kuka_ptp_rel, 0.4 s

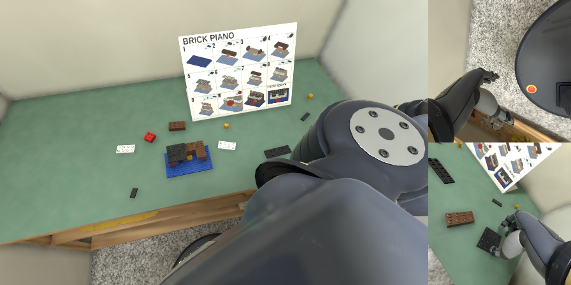R joints 92 136 -126 78 144 -41 -86, 62 -691 851, 0 1 -100, 99 -11 0, 30, tips 15 16 125, 15 78 125, 7 44 74, -10 40 66, -21 39 59. L joints -25 6 1 59 0 -50 29, 32 271 460, -72 -21 -66, -53 -44 72, 96, tips 15 12 123, 21 -106 124, 4 -106 125, -13 -107 122, -28 -104 102. Torso joints 739. Base. Head -43 58. Camera 100 -48 1436, 39 -36 -85, -69 -73 0

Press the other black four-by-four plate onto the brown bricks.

R: PTP_REL {A1 4.60, A2 -0.78, A3 -3.87, A4 -3.03, A5 -1.09, A6 0.66, A7 -1.59}
R: GRIP(30.1)
